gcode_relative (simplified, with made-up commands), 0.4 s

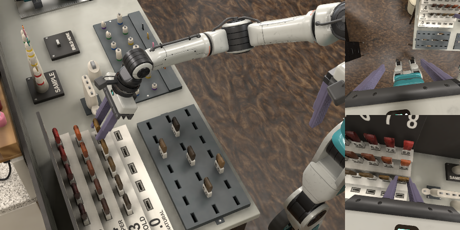R 612 -532 875, 49 -9 -87, -18 -98 0, 33. L 372 12 1297, 0 0 -100, 0 -100 0, 128. Camera 869 206 1991, -33 -48 -81, -83 56 1

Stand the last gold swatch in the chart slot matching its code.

T1 G91 G1 X-0.1 Y0.2 Z-16.7 A0.0 B0.0 C0.0 S23.1
